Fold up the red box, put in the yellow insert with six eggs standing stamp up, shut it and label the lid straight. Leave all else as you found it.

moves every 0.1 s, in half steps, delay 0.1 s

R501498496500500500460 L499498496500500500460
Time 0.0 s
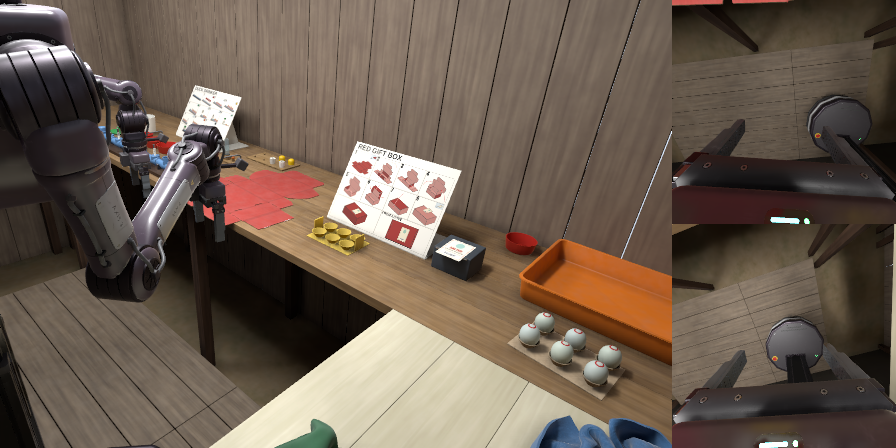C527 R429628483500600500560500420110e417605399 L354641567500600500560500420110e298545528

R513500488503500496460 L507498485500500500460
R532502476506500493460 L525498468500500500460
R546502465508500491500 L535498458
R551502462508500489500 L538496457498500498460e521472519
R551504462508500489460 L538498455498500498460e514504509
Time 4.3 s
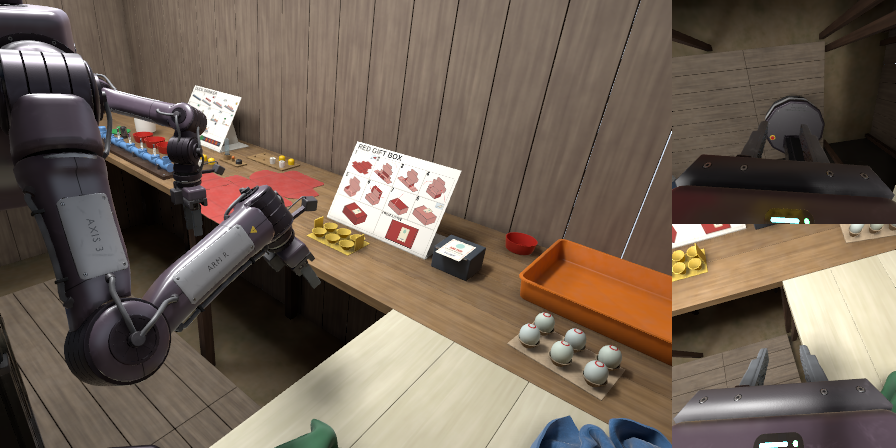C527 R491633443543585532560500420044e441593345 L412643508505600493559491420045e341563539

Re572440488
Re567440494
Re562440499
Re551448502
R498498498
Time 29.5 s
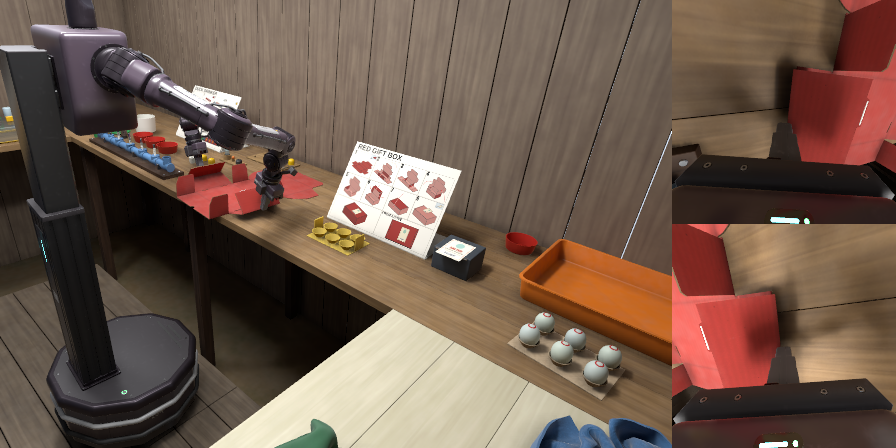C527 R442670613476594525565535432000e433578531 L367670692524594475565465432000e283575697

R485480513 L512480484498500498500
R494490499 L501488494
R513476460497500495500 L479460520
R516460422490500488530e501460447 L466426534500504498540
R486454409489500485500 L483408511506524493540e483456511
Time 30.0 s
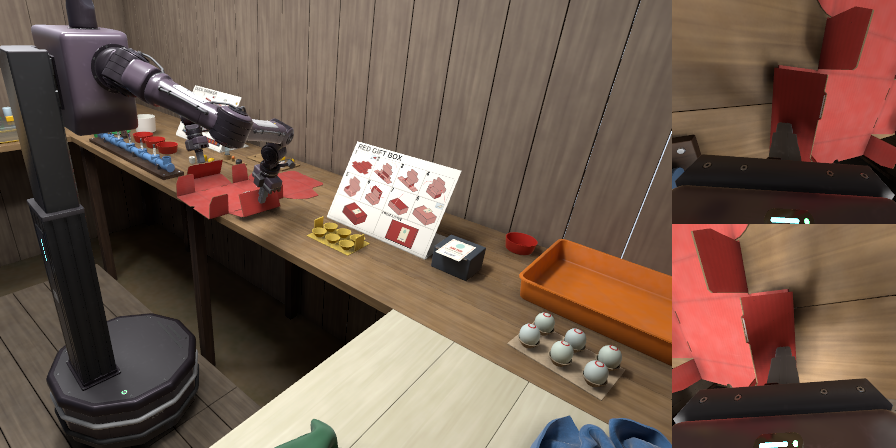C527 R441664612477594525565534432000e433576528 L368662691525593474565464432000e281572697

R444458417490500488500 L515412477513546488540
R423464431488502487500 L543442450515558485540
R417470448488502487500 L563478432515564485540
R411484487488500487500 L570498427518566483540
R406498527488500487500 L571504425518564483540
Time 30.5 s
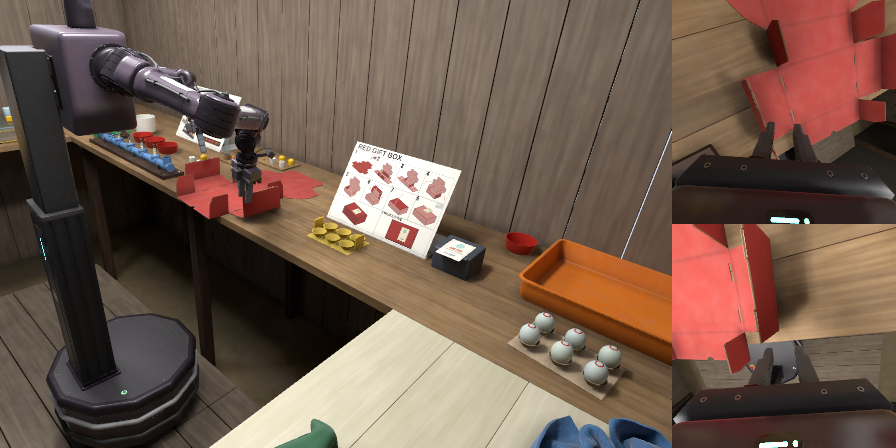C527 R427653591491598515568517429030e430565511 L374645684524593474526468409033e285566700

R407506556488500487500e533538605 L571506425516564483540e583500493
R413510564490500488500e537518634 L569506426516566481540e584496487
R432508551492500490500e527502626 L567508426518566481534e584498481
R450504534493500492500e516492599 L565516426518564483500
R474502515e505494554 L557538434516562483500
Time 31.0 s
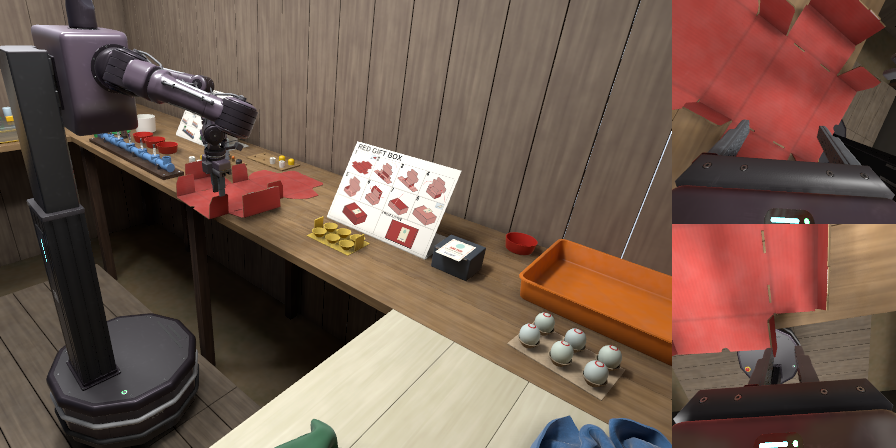C527 R404655604502600505569502428030e437571537 L395647663524594475461485409105e307566697

R491500502 L546566444516558483500
R498498498500500500500 L536590454510534490500
R498498500 L530598465503510496500
L517586479
L506564493
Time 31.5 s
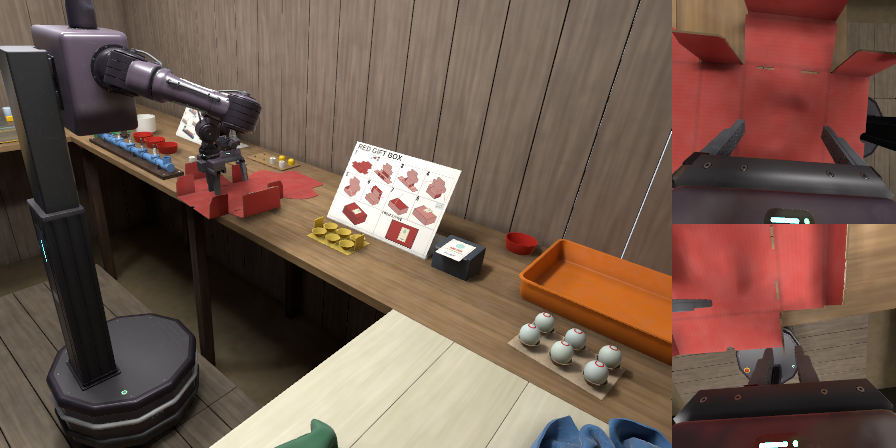C527 R401655606504600504569500428030e437571544 L408666649523594475427500432110e325574686

L498542500
L496526499
L496518501
L496518501
L496522499
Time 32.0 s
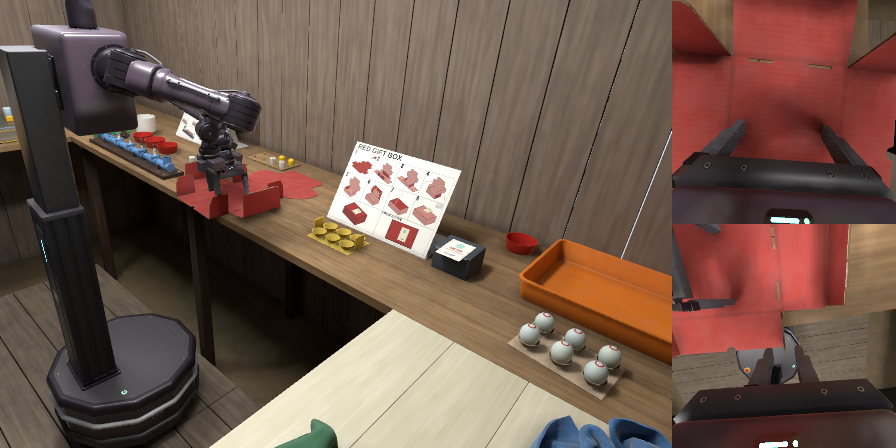C527 R401655606504600504569500428030e437571544 L409677648524594475428500431109e327580682

L496528499
hold
hold
hold
hold
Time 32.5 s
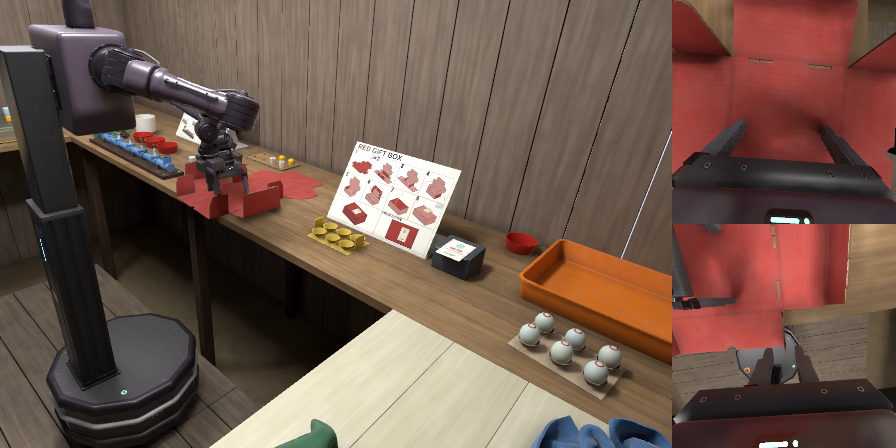C527 R400655606504600504569500428030e437571544 L409677648524594475428500431109e328580681

R504498501
hold
R504500501
hold
L496528499
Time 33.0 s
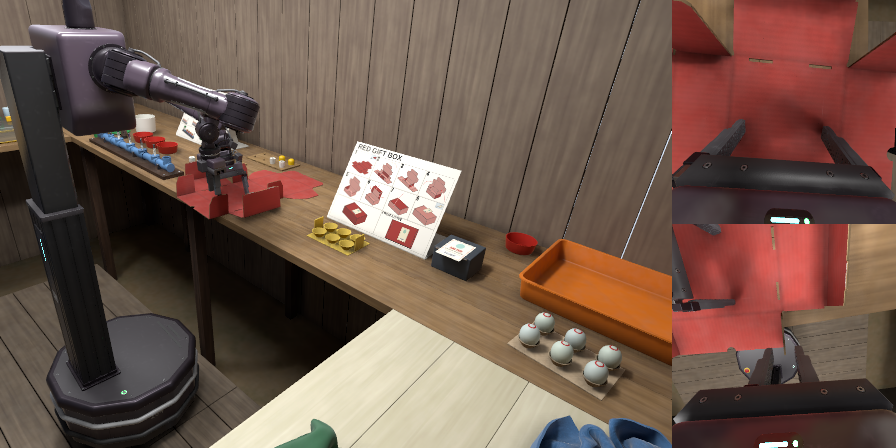C527 R401655606504600504569500428030e437571544 L409677648524594475428500431109e328580681

hold
R500514500e501496504
R498540498e500498508
R500552500500500500482e498508508
R500550500e495518503
R500536498e496514499
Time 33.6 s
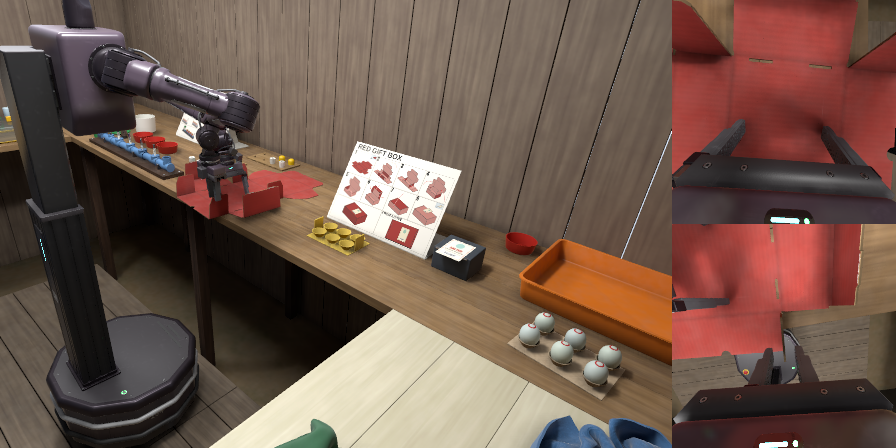C527 R401662606504600504569500428030e437571545 L409677648524594475428500431109e328580681

hold
hold
hold
hold
hold
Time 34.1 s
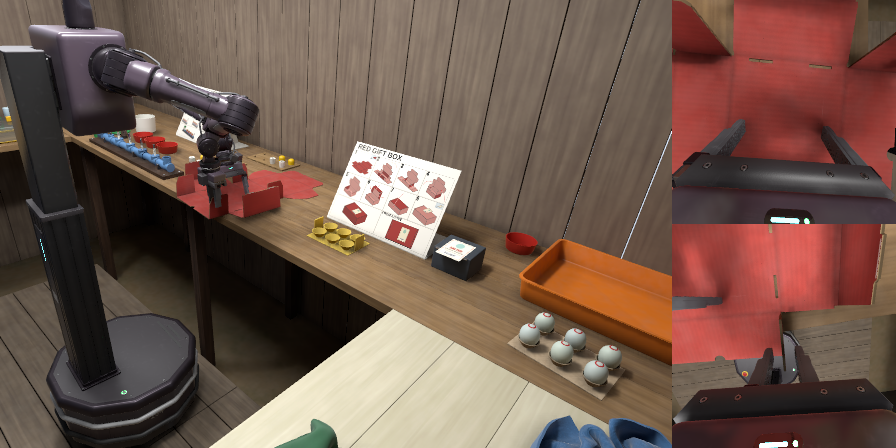C527 R401667606504600504569500428030e437573545 L409677648524594475428500431109e328580681

R502500500500500500476
hold
hold
hold
R505498503
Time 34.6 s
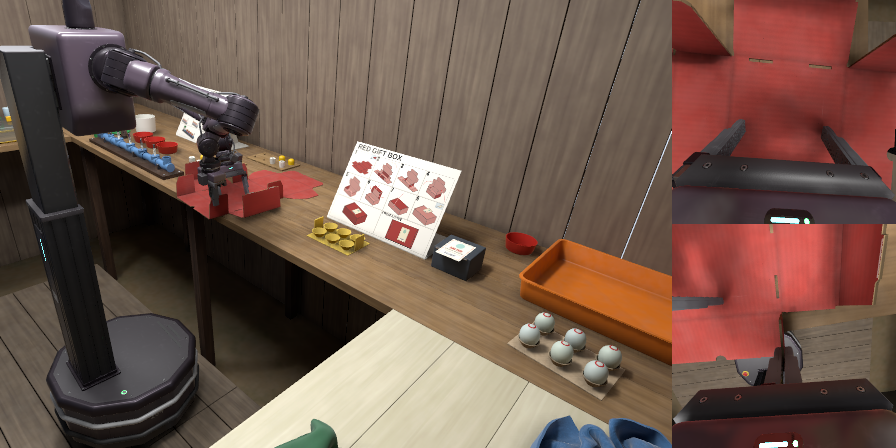C527 R401667606504600504569500428002e437573545 L409677648524594475428500431109e328580681

R511492508498500502500
R519486516498500502500
R526482524500500500500
R531480529500500498500
R539482539502502498500
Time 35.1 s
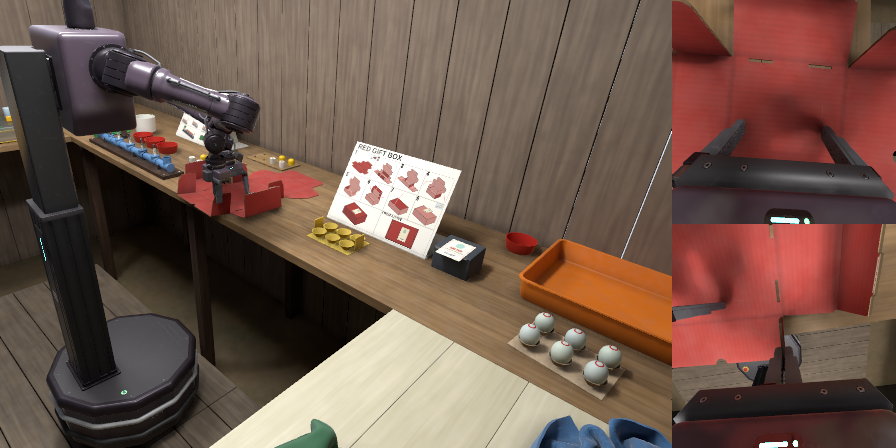C527 R404664608500600500570500428003e437572547 L410677648525594475428500430109e328580682

R544488544502502500500
R547498549500502500500
R551510551500504500500
R549524549500504500500
R544536544502502498500
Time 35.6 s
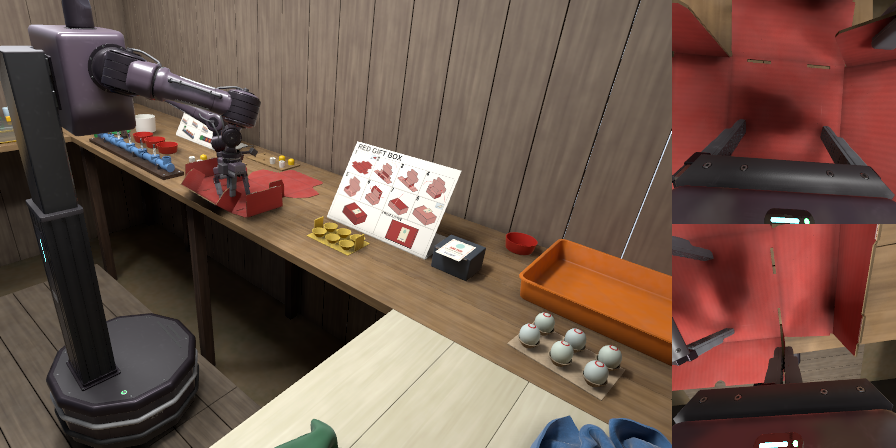C527 R414662618496600496570500428003e437570554 L410677648525594475429500430108e328580681

R534542534502502498500
R524542523500502500500e492508527
R515540515500502500500e491512523
R509532508502502498527e494512511
Re497510504
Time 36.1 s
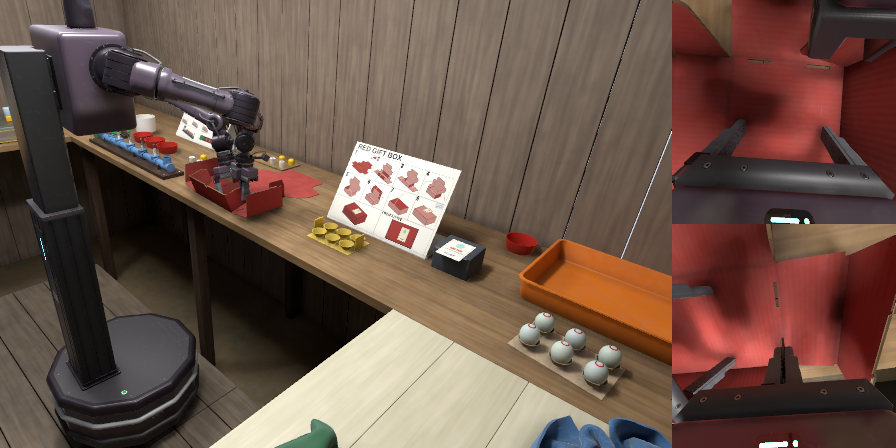C527 R422669626494600495570500428003e435572563 L410677648525594475429500430108e328580681

R496516497500502498500
hold
hold
hold
R504474503503500496500
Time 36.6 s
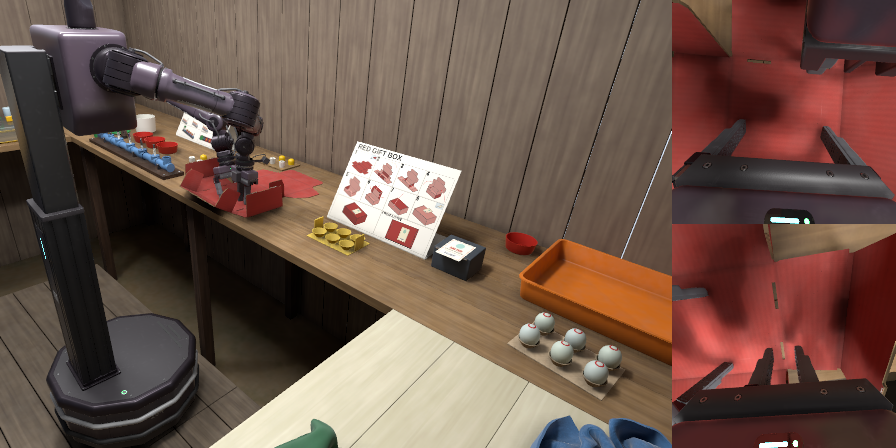C527 R422672626495600495569500428030e434573563 L410677648525594475429500430108e327580682

R509428508508500493500
R521404519508500491500e518440493
R536412532508500491500e512438511
R555442548508500493500e503448527
R572478564508500493500e494464548
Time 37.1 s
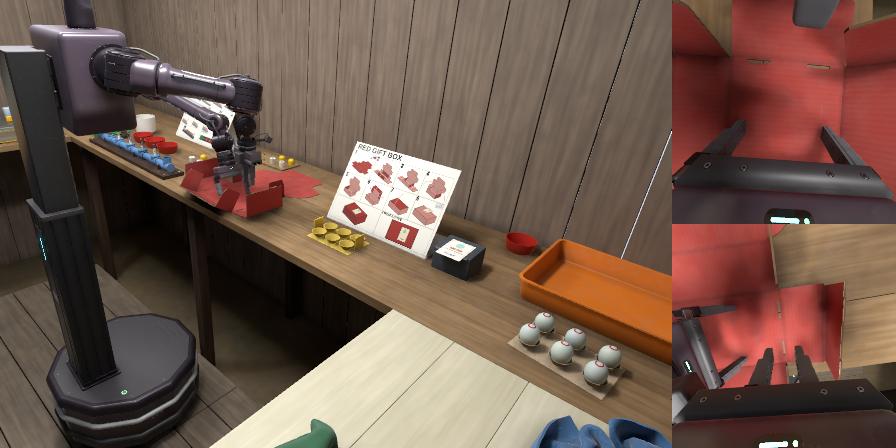C527 R428653631501600502569500428030e437562561 L410677648525594475429500430108e328580681

R582504574508500491500
R582514578508500489500
R571512570508500491500
R552512552506500493500
R532510531505500495500
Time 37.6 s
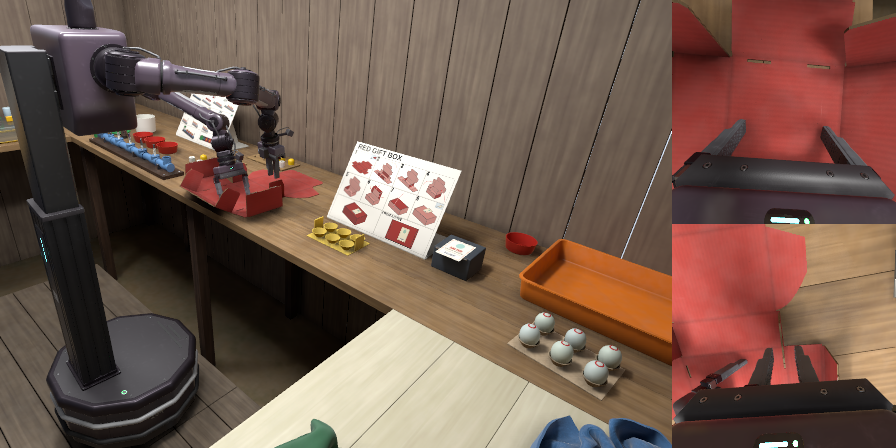C527 R449654651508599508569500428030e433559575 L410677648525594475429500430108e327580682

R512504513
hold
hold
R500502498
hold
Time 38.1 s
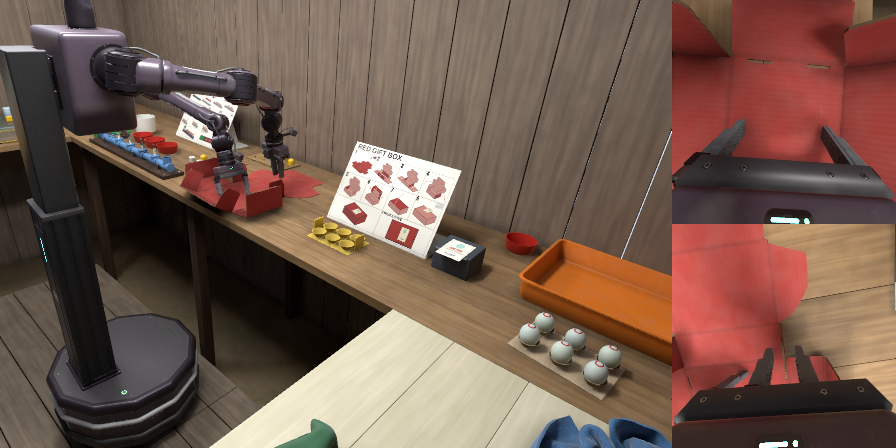C527 R451654654510599510569500428030e432560579 L410677648525594475429500430108e327580682

hold
R498502498
hold
R498502500
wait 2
R503500507500496500500
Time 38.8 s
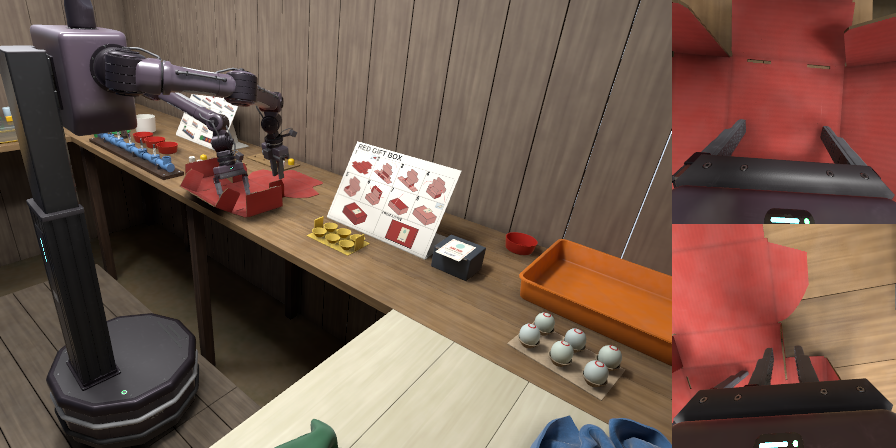C527 R451655654510599510569500428030e432560579 L410677648525594475429500430108e327580682

R507502514500494500500
R506524509
R502550502500498500482
R500556500
R500544500
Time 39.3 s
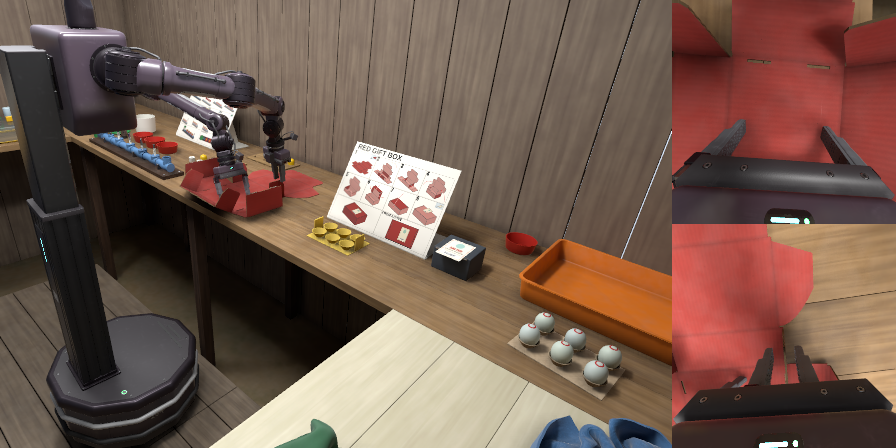C527 R452661656510599510571500430030e429564582 L410677648525594475429500430108e327580682

R500524498
R498508498
hold
R498498498500500500488
hold
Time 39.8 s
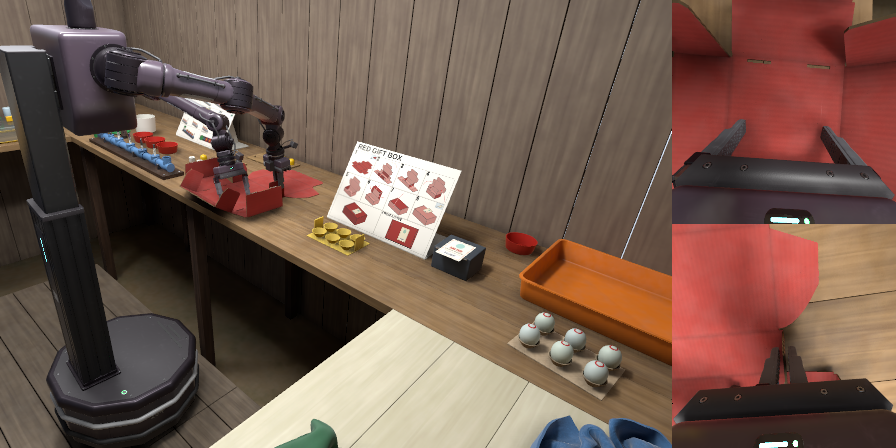C527 R452667656510599510571500430012e427567584 L410677648525594475429500430108e327580682

hold
R495494495
R490488488
R483484482498500500500
R478482477
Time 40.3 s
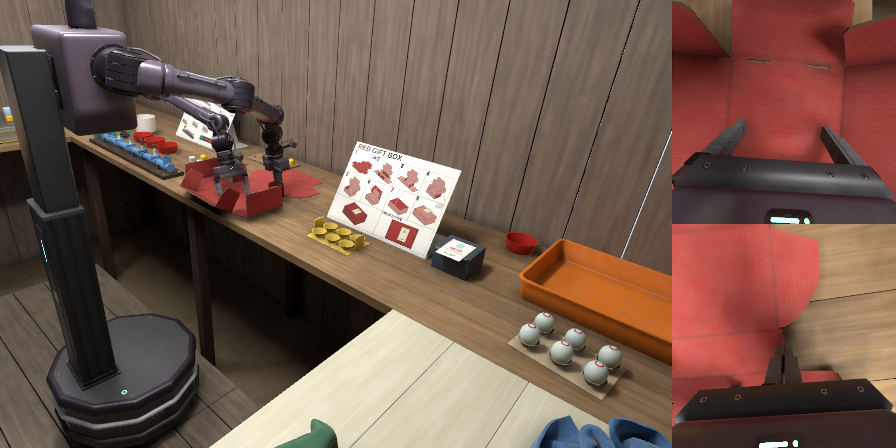C527 R452666655511599511571500430003e429567581 L410677648525594475429500430108e327580682

R471480472
R464482468
R459488463
R453496460
R450506457
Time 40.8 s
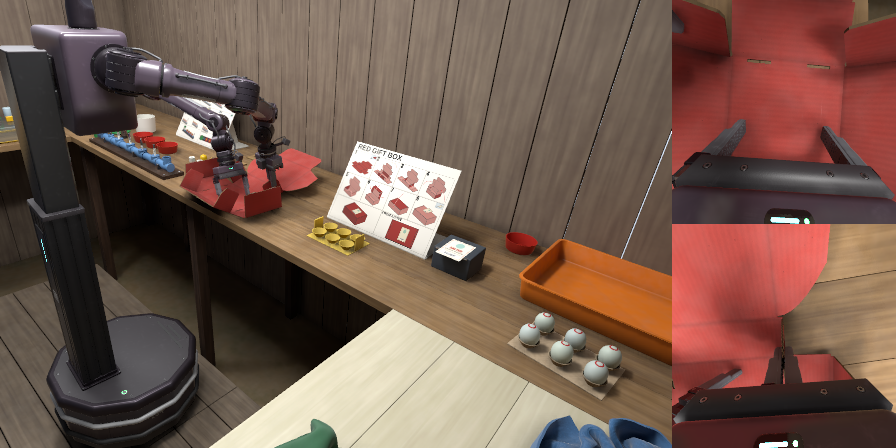C527 R446663648513598512570499429003e434565572 L410677648524594475427500432108e327580682

R448518454e506504479
R450532457
R453544460
R460554465
R467558471
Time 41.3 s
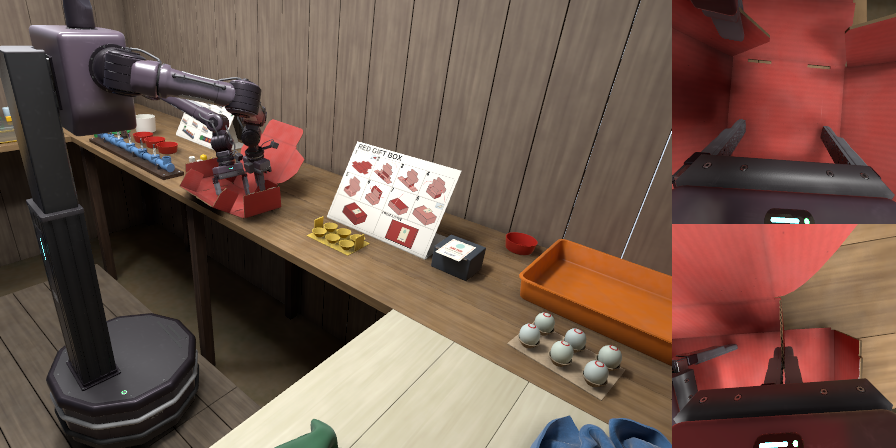C527 R436665639513598512570499429003e436566564 L410677647524594475427500432108e328580681

R480552479
R486546487 L491526502
R491534494 L491510502
L491486504502498502460e494486511
L483444513502498500460e481466531
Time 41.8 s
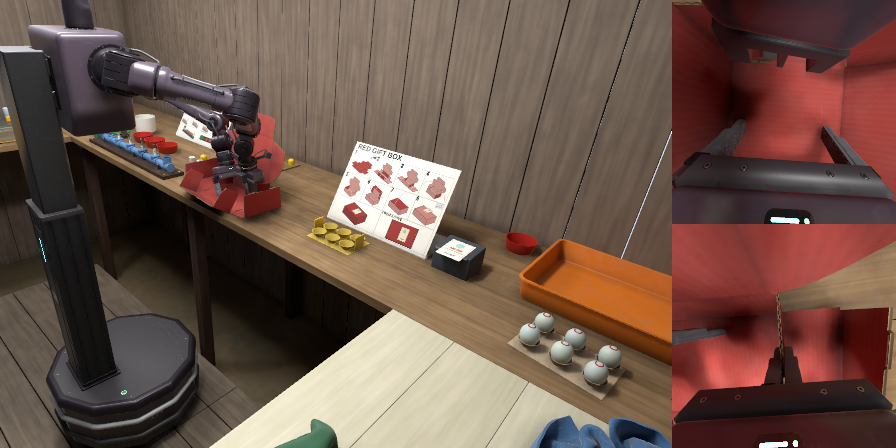C527 R431673634512599512570500429003e436570561 L410677647524594475427500432109e328580681

L477406520502498500460e471450541
L466396524505498505460
L460400524511498508460
L437420526514498513500
L415442525516498513500
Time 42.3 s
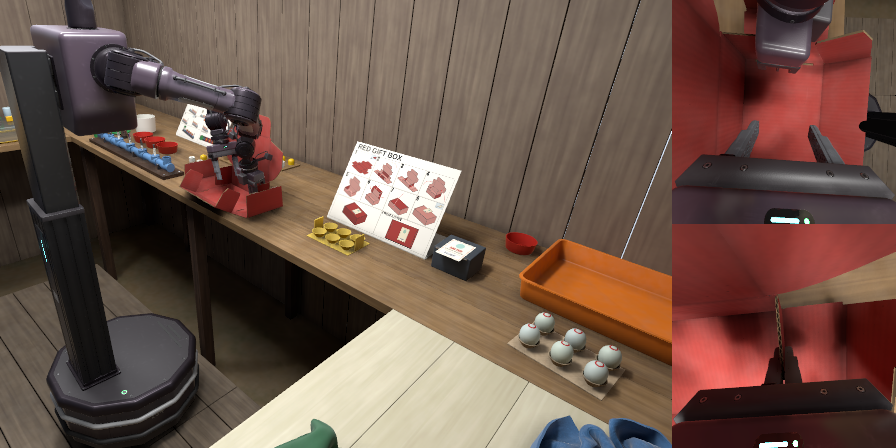C527 R431674635511599511571500429003e435570562 L403655653521596480428501430070e321568691

L399462526518498514500
L391480522517498516500e459468522
L390506508515498515500e468468516
L397528495516498513500e480484508
L420534489514498511500e495492503
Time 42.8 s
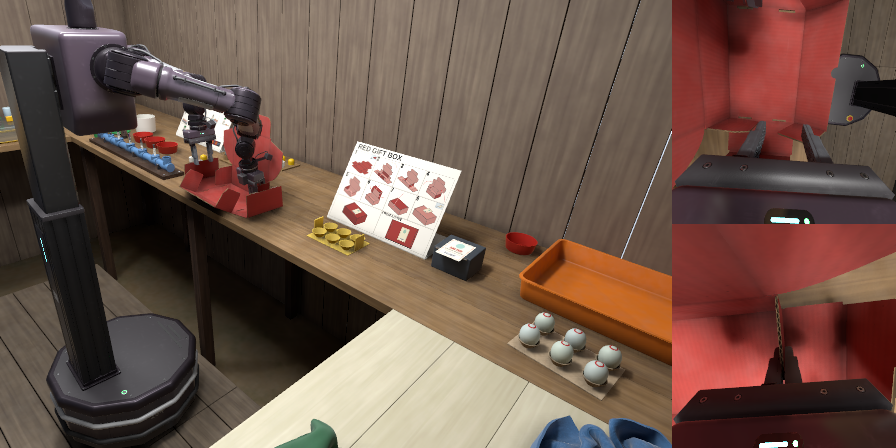C527 R431674635511599511571500429003e435570562 L376647658509599495429503429051e309558697

L445530489509498508500e509490498
L473516492505500505500e511492498
L491504496e509496498
hold
hold
